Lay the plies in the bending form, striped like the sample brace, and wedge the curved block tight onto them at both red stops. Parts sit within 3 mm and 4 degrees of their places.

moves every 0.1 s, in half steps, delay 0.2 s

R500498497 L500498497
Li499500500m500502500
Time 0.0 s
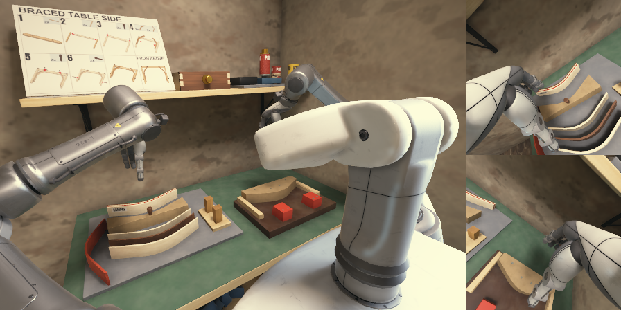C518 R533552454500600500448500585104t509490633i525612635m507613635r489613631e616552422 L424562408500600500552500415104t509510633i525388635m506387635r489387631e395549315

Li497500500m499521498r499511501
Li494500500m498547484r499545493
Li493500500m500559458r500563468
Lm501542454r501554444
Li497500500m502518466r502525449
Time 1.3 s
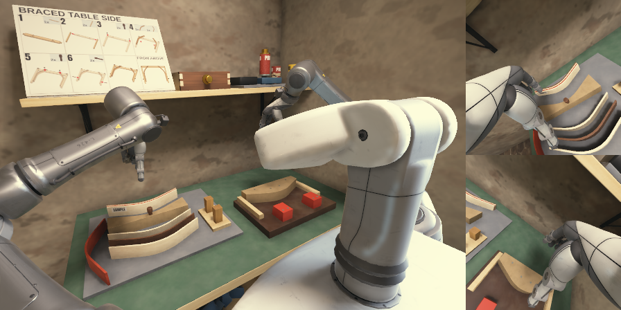C518 R536543451500600500448500585104t509490633i525612635m507613635r489613631e617546420 L424564408500600500552500415057t510499636i516400635m507453580r489456572e394549315

R525398453e503422466 L498510496t501498499i500511500
R523398454e500422463 L498512499t501494500i500511500
R525398455e498426462 L498512499t502491500i500511500
R525396453e495426459 L500510497t502490500i500511500
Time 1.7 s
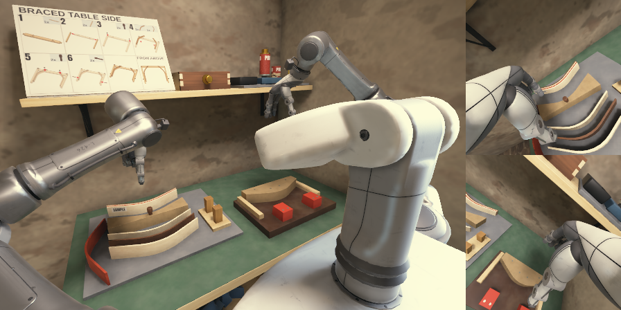C518 R540525442500600500448500585104t509490633i525612635m507613635r489613631e619529412 L424567408500600500552500415048t511496634i516412636m507453580r489456572e394551315

R525398453e492428457 L501510496t502490500i500511500
R523402454e489432457 L501510496t502490500i500511500
R521408457e487440460 L500510497t501491500i500511500
R517426465e487450466 L498510499t502492500i500506500
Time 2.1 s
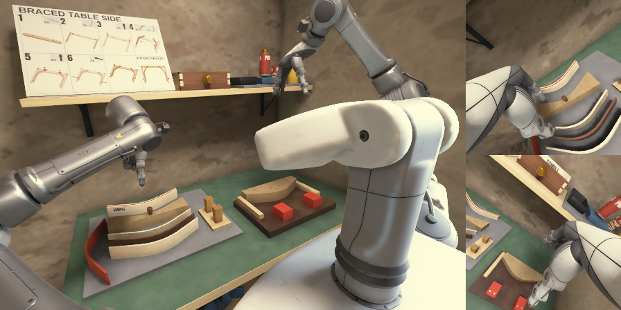C518 R546501432500600499448501585104t509490633i525612635m507613635r489613631e618514403 L424569407500600500552500415026t513482634i517427636m507453580r489456572e393552315

R512450476e492464472 L498512499t501491500i500506500
R506472487e496478483 Lt502490500
R504488493 L501502498t502489500
Lt500496499i501506498r500500499
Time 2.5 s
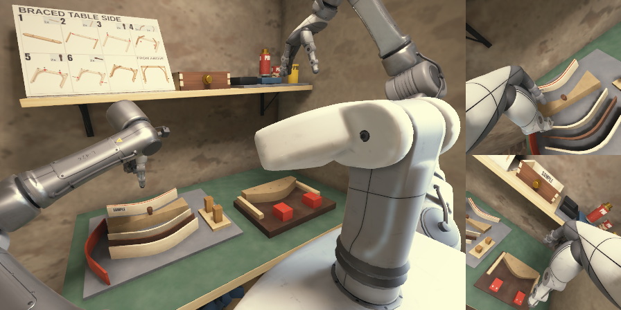C518 R548492428500600500448501585104t509490633i525612635m507613635r489613631e617506397 L424571408500600500552500415014t515473634i517434636m507453580r489456572e393553315

Lt501485496i503517494m500500498r500500497
Lt500499500i500499500m500500501r501500500
Lt500499501m500500501r500500501
R498498496 Lt499503501i499495502m500500501r500500501
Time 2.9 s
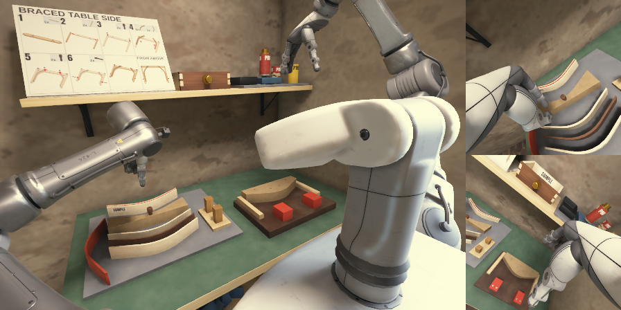C518 R548492428500600500448500585104t509490633i525612635m507613635r489613631e617506397 L424571408500600500552500415000t517462633i518442634m507453580r489456571e393553314

R498496493 L500496494t501488497i502512496m500500497r500500498
Lt500500501i499498500m500500499r501500500
Lm500500501r500500501
Lm500500502r500500501
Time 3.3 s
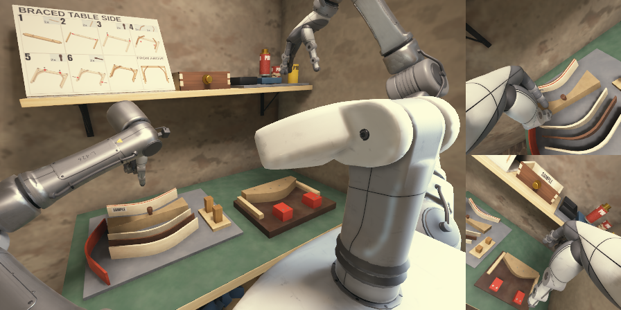C518 R548492428500600500448500585104t509490633i525612635m507613635r489613631e617505397 L424571407500600500552500415000t517459633i518444633m507453579r489456570e393553314

Lt500502500
B500498500
B500489500
B499474500
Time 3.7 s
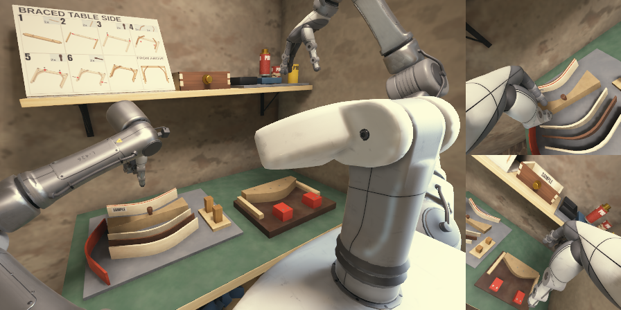C518 R548492428500600500448500585104t509490633i525612635m507613635r489613631e617505397 L424571407500600500552500415004t516464634i517435635m507453581r489456571e393553314

B499461500
B499457500
B499462500
B499476500
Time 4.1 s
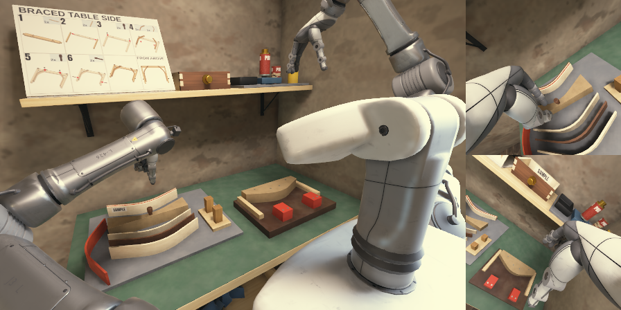C518 R561492435500600500448500585104t509490633i525612635m507613635r489613631e629506404 L436571414500600500552500415004t516464634i517435635m507453581r489456571e405553321

hold
hold
hold
hold
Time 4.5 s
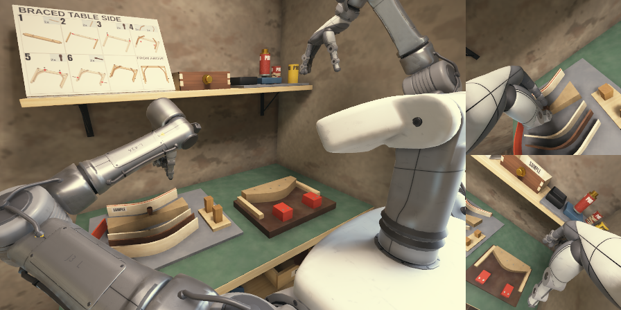C518 R565491437500600500448500585104t509490633i525612635m507613635r489613631e633505407 L441571417500600500552500415004t516464634i517435635m507453581r489456571e410553323

hold
hold
hold
hold
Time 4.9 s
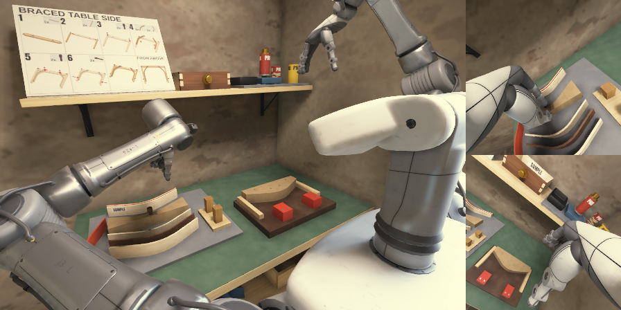C518 R566492438500600500448500585104t509490633i525612635m507613635r489613631e634506406 L442571418500600500552500415004t516464634i517435635m507453581r489456571e410553324

hold
hold
L496516486
L490534475
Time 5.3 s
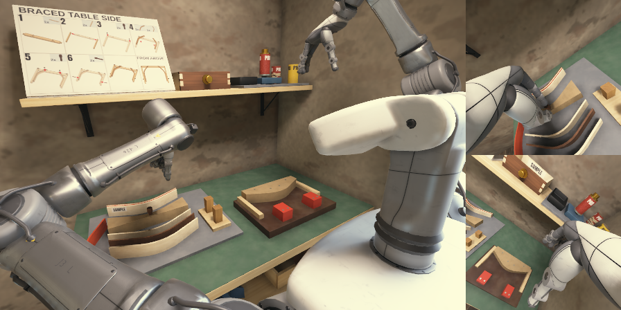C518 R565492438500600500448500585104t509490633i525612635m507613635r489613631e634505407 L441571417500600500552500415004t516464634i517435635m507453581r489456571e410553324

L481552463500502500500
L478564455
L476572454500502500500
L478572455500502500500
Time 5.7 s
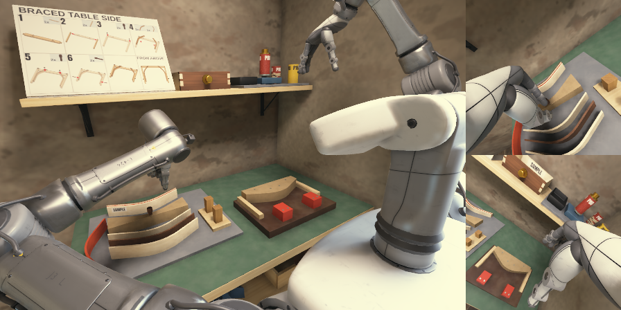C518 R566492438500600500448500585104t509490633i525612635m507613635r489613631e634505407 L438581411500600500551500414004t516464634i517435635m507453581r489456571e406559316

L481566463
L488562471500502500500
L491556479
L495552485
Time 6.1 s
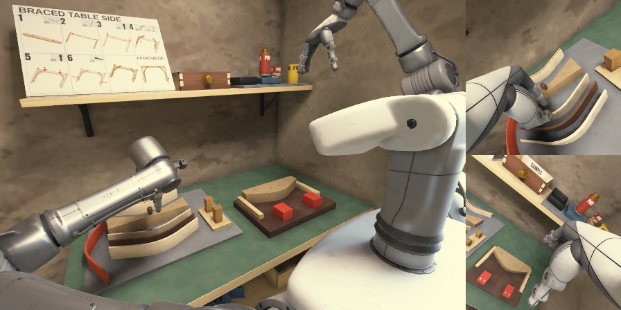C518 R565492438500600500448500585104t509490633i525612635m507613635r489613631e634505407 L434598403500600500550500413004t516464634i517435635m507453581r489456571e402567306

L496550489
L498550493e498522490
L500542494
L501532496
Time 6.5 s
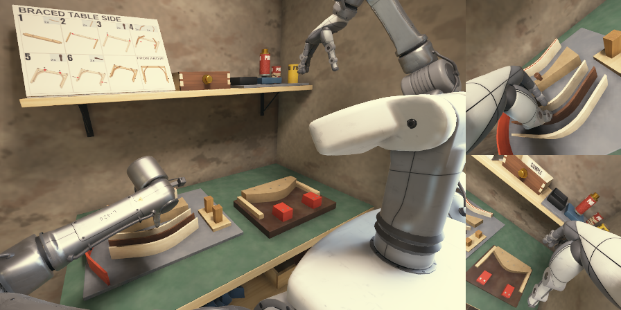C518 R565492438500600500448500585104t509490633i525612635m507613635r489613631e634506407 L433607401500600500550500413004t516464634i517435635m507453581r489456571e402573302

L501518498
hold
hold
hold
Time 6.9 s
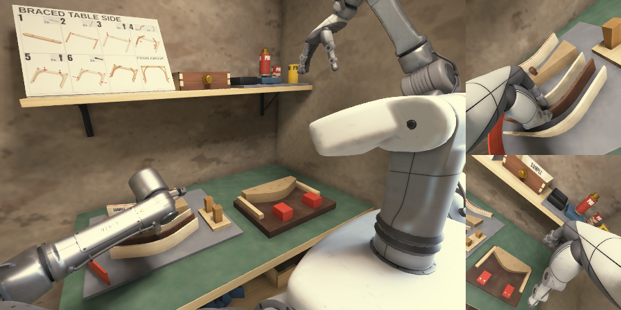C518 R565492438500600500448500585104t509490633i525612635m507613635r489613631e634506407 L433612401500600500550500413004t516464634i517435635m507453581r489456571e401575301

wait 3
L501498498
hold
hold
L501498498
L501500498
L501512498
L500526500
L500532500
L500526497
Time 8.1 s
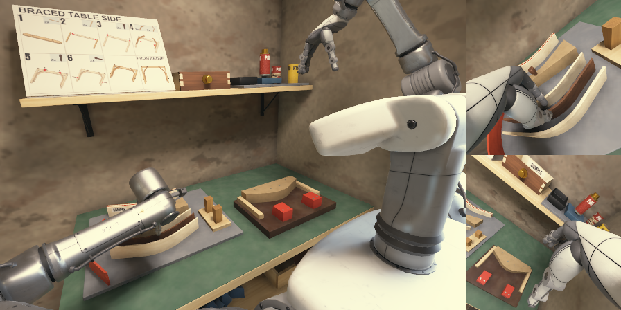C518 R565492438500600500448500585104t509490633i525612635m507613635r489613631e634506407 L433614401500600500550500413004t516464634i517435635m507453581r489456571e402577302

L500514497
hold
hold
hold
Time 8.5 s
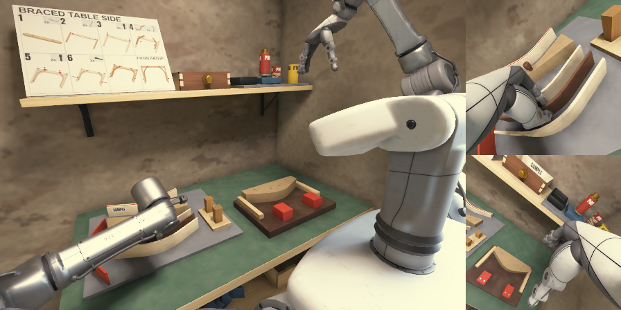C518 R565492438500600500448500585104t509490633i525612635m507613635r489613631e634506407 L433618401500600500550500413004t516464634i517435635m507453581r489456571e402579301

Lt500497500i500502500
Lt501495500i501503500
hold
Lt500496500i500503500
Lt501496500i500503500
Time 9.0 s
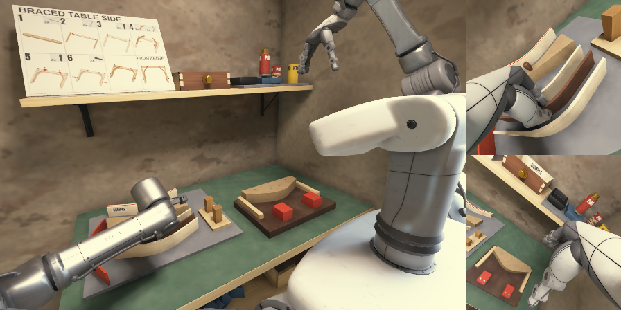C518 R565492438500600500448500585104t509490633i525612635m507613635r489613631e634506407 L433618401500600500550500413000t517460634i518438635m507453581r489456571e402579301

Lt500501500
Lt501493498i501506498m500500499
Lt502477490i504521490m500500497r500500497
Lt505462480i507534480m500500496
Lt505459476i508537476r500500497
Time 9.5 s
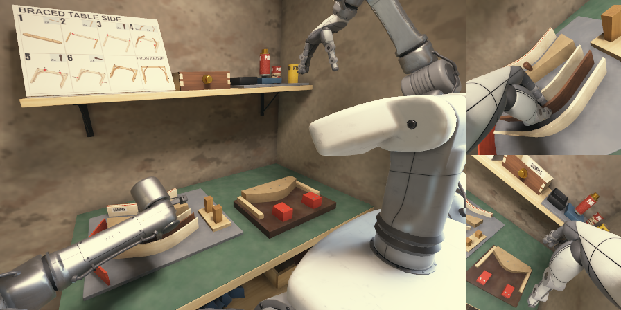C518 R565492438500600500448500585104t509490633i525612635m507613635r489613631e634506407 L433618401500600500550500413000t517458634i518441635m507453579r489456571e402579301

L501486498t505460477i508537477m500500497r500500497
L501466498t505461477m500500497r500500497
L503438500t505461478m500500497r500500497
L506412502t505462478m500500497r500499497
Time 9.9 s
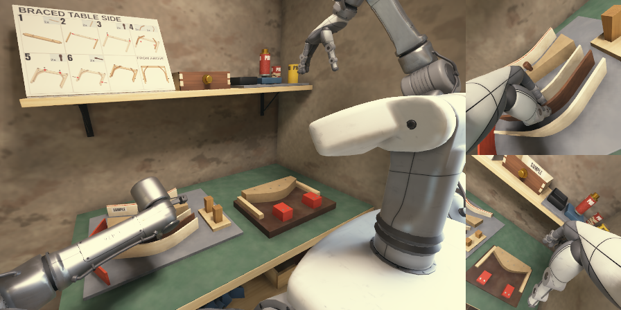C518 R565492438500600500448500585104t509490633i525612635m507613635r489613631e634506407 L433616401500600500550500413000t518456633i518441634m507452575r489456566e402578301

L517402514t505462478m500500497r500499497
L534408534500498500500t505462478m500500497r500499497
L552432553500496500500t505462478m500500497r500499497e524462583
L566460567501494498500t505462478m500500497
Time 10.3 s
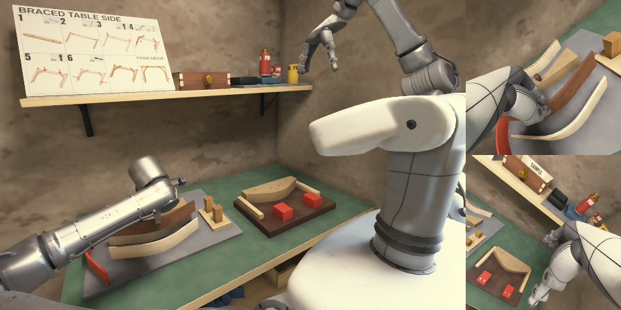C518 R565491437500600500448500585104t509490633i525612635m507613635r489613631e634506407 L435599404500600500550500413000t518456633i518441634m507452572r489455563e403569308

L573480575501494498500t505462478m500500497r500499499
L574492576501494498500t505462478i508537476m500499498r499499499
L574496576500494500500t505462478
L576498575502494501500t505462478
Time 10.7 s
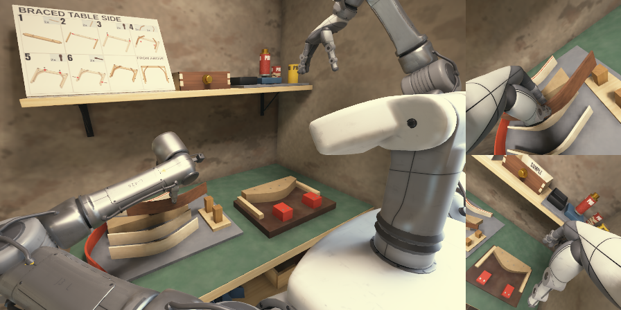C518 R565492438500600500448500585104t509490633i525612635m507613635r489613631e634505407 L449592418501600500554500416000t518456633i518441635m507452569r489454561e411565330

L577498576503494500500t505462478
L574498576503494500500t505462478e569496585
L574498576503494500500t505462478e574490579
L574498576503494500500t505462478e580492576
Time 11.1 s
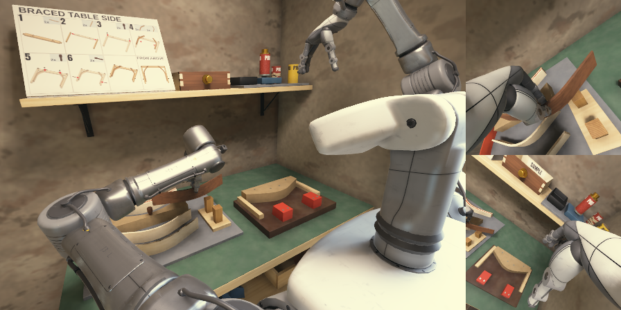C518 R566492438500600500448500585104t509490633i525612635m507613635r489613631e634505407 L466592437501600500558499419000t518456633i518441634m507451568r488454560e425564349

L571500571504494498500t505462478e581496569
L563498564504494498500t505462478e574492555
L550500553t505462478
L534496537503496500500t505462478
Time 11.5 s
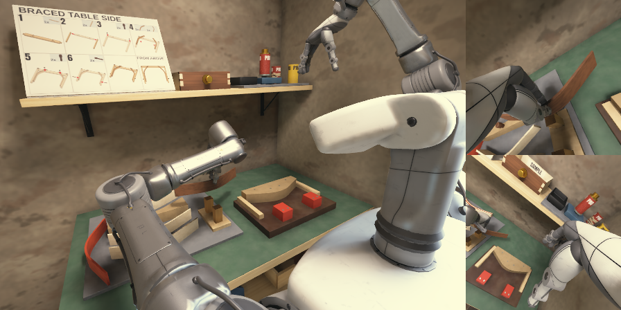C518 R566492438500600500448500585104t509490633i525612635m507613635r489613631e634505407 L480592451502600500561499421000t518456633i518441634m507451568r488454560e442562364

L520496520t505462478
Lt505462478
Lt505462478
Lt505462478
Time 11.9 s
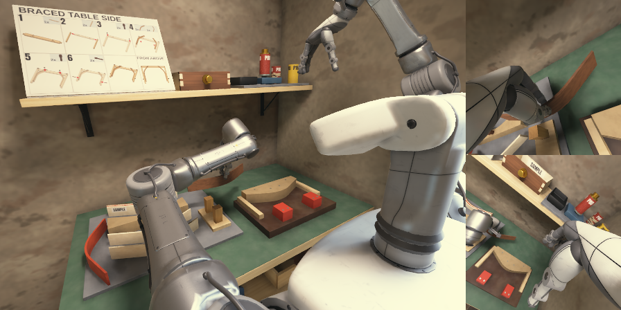C518 R566492438500600500448500585104t509490633i525612635m507613635r489613631e634505406 L487592459502600501563500422000t518456633i518441634m507451568r488454560e449561368

Lt505462478
Lt505462478
Lt505462478 B500500499
Lt504462478 B496501491
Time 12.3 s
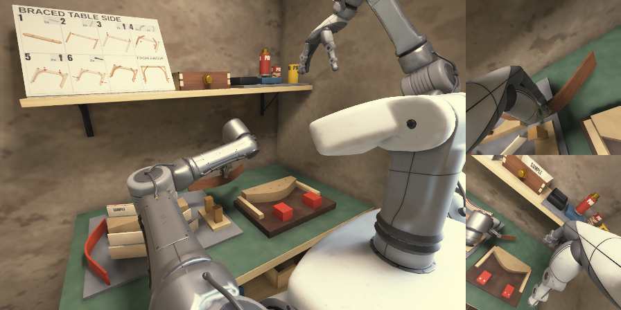C518 R566492438500600500448500585104t509490633i525612635m507613635r489613631e634505406 L487592459502600501563500422000t518456633i518441634m507451568r488454560e448561368

Lt504462478 B490502475
Lt504462478 B482504458
Lt504462478 B477506445
Lt504462478 B473508436
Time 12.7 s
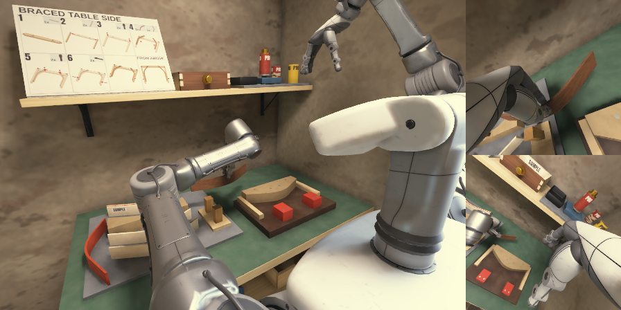C518 R576492434501600499454501589104t509490633i525612635m507613635r489613631e642505397 L498592460502600501558500418000t518456633i518441634m507451568r488454560e455561371

Lt504462478 B472508432
Lt504462478 B472507434
Lt504462478 B476506442
Lt504462478 B481505454
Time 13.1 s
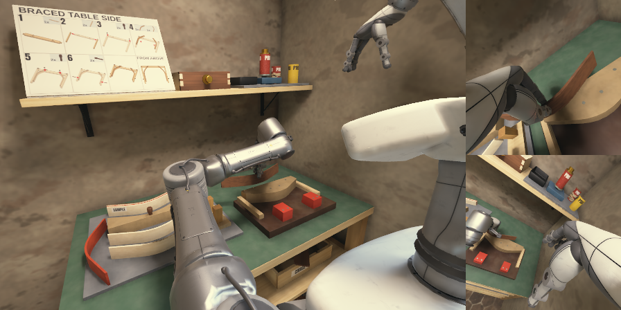C518 R605491415500600500472500596104t509490633i525612635m507613635r489613631e663505368 L534592456502600501541500409000t518456633i518441634m507451568r488454560e474561378

Lt504462478 B488503470
Lt504462478
Lt504462478
Lt504462478
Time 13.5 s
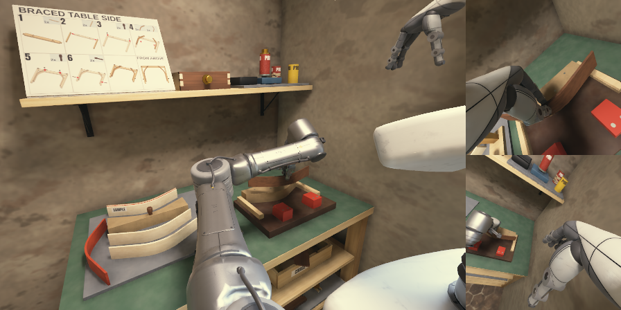C518 R618491404500600500481500598104t509490633i525612635m507613635r489613631e671505352 L551592452502600501532500405000t518456633i518441634m507451568r488454560e484561380

Lt504462478
Lt504462478i508538476
L501494493t504462478
Lt504462478
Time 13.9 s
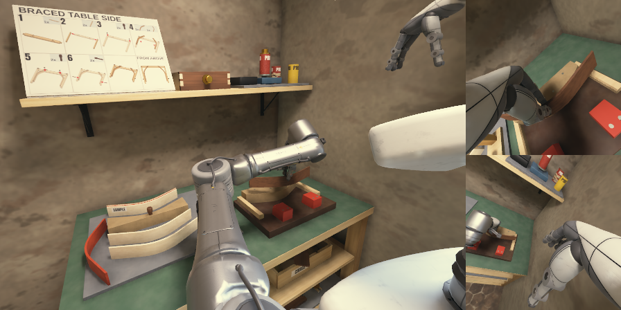C518 R618492406500600500481500598104t509490633i525612635m507613635r489613631e671505352 L551592452502600501532500405000t518456633i518441634m507451568r488454560e483561380

Lt504462478
Lt504462478
Lt504462478
Lt504462478
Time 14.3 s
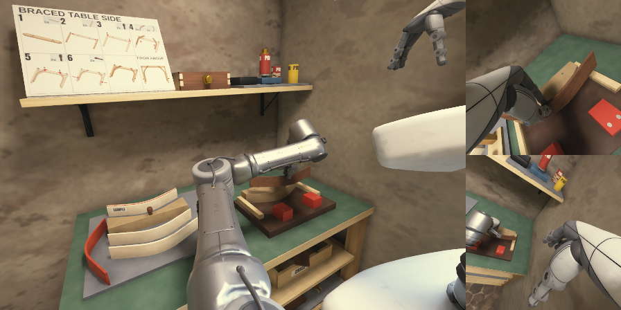C518 R618492405500600500481500598104t509490633i525612635m507613635r489613631e671505353 L551592452502600501532500405000t518456633i518441635m507451568r488454560e483561380

L497512495501500498500t504462478
L494534495501498496500t504462479
L492556494502496494500t504462479
L492566494502494494500t504462479
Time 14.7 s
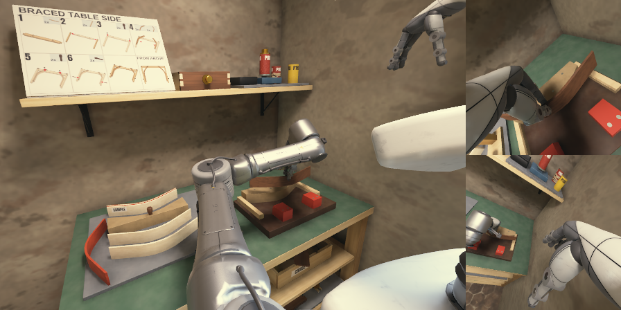C518 R618492405500600500481500598104t509490633i525612635m507613635r489613631e671505352 L551594452503600501532500405000t518456633i518441635m507451568r488454560e482564380

L491562492t504462478
L491544492t504462478
L494530492499500502500t504462478
L498522496498500506500t504462479
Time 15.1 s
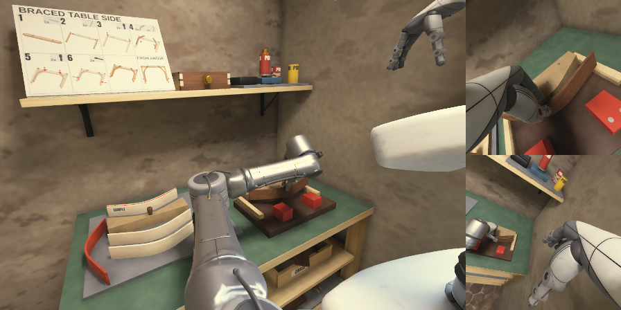C518 R618492405500600500481500598104t509490633i525612635m507613635r489613631e671505353 L549607451506600502535500406000t518456633i518441635m507451568r488454560e479573380

L503520500498500509500t504462479
L504516501498500509500t504462478e520494504
L504512498498500506500t504462478
Lt504462478
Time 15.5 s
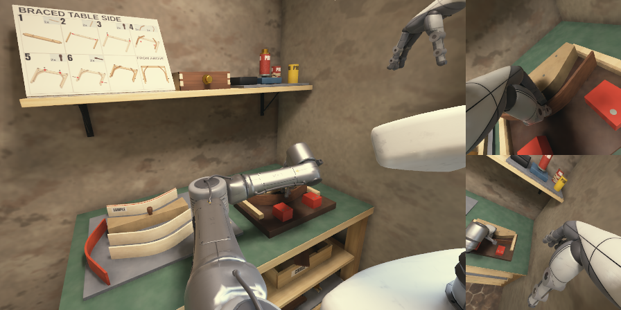C518 R618492405500600500481500598104t509490633i525612635m507613635r489613631e671505352 L549613451501600500535500406000t518456633i518441635m507451568r488454560e481573380

Lt504462479
Lt504462478
Lt504462478
Lt504462478
Lt502472487i505528485
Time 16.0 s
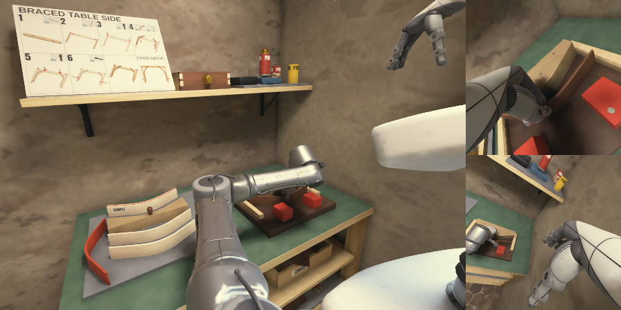C518 R618492405500600500481500598104t509490633i525612635m507613635r489613631e671505353 L550614451500600500535500406000t517457633i518441635m507451568r488454560e482573380

Lt500491497i501509497
Lt500501500i500499500
hold
Li500499500
Lt500500499
Lt500502499i500498499
Li500498499
L498492496502498501500t500502500i500497500
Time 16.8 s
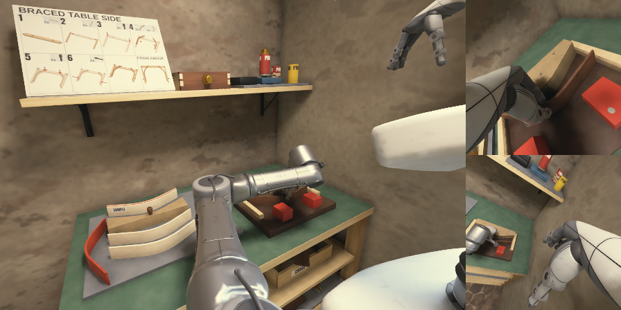C518 R618492405500600500481500598104t509490633i525612635m507613635r489613631e671505353 L550614451500600500535500406000t517459633i518438635m507451568r488454560e482573380

L500472494502492501500t499502501i499498501m500500502r500501502
L505458488500486500500t499503501m500502504r500501506
L522468468500480500500m500502508r500501507
L532492453500478500500m500501505r501501506
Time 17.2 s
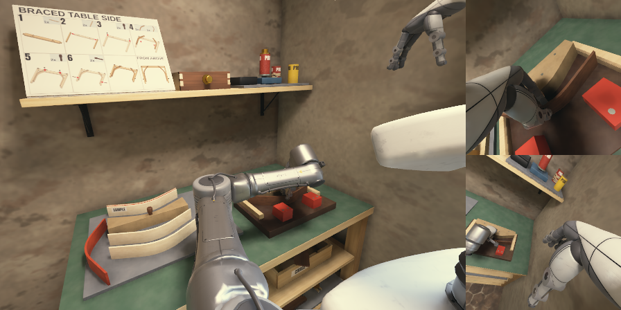C518 R618492405500600500481500598104t509490633i525612635m507613635r489613631e671505352 L550610451499600500539501408002t517462633i517435635m507451569r488454561e484571381

L527518465500486500500r501501505
L511532491m500500502r501501504
L489526525r500501503
L477510549m500500502
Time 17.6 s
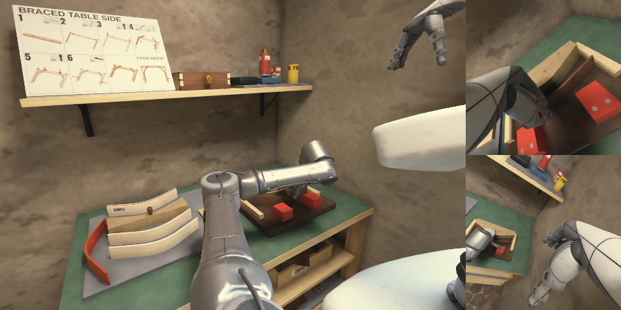C518 R618492405500600500481500598104t509490633i525612635m507613635r489613631e671505353 L555611444500600500550500413003t516463634i517435635m507453575r489456570e488573381

L476500550i500499500m500500502e509490502
L481498534501500498500i500498501m500500502
L489498517i499497501m500500502
L493498505i499497501m500500502
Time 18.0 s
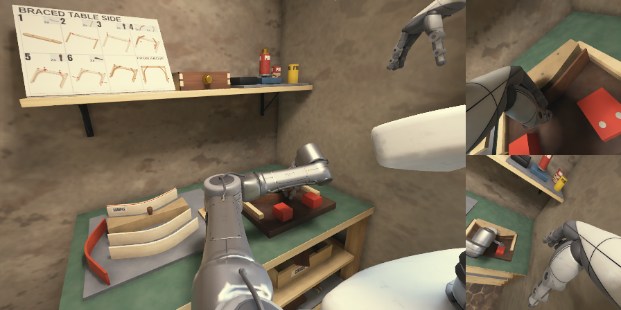C518 R618492405500600500481500598104t509490633i525612635m507613635r489613631e670506353 L552613453499600500549500413002t516463634i517438635m507453577r489457571e490572381

Li499497501
Li499496501
L497494497i499495501
L501476493
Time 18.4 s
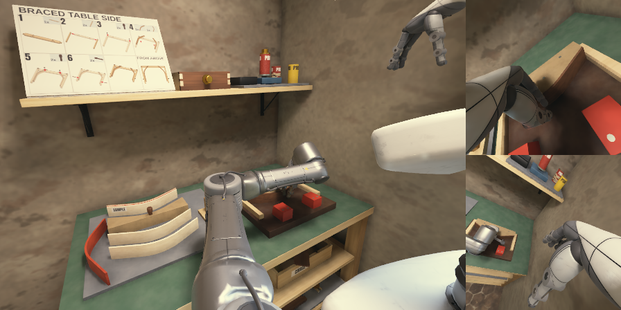C518 R618492405500600500481500598104t509490633i525612635m507613635r489613631e670506353 L551613455500600500549500413002t516463634i517437635m507453580r489457571e489572381

L500458487
L486460480i500499500
L464474475i500502500
L436488464
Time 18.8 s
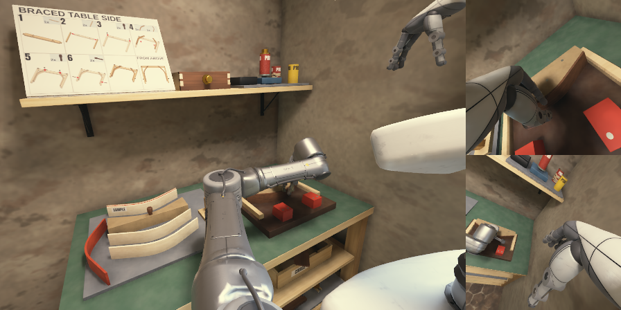C518 R618492405500600500481500598104t509490633i525612635m507613635r489613631e670506353 L550607453500600500550500413004t516463634i516433636m507453580r489457571e488569381

L413496455e409504480
L402498448e400496473
L401498447e396480464
L402498445e403482460
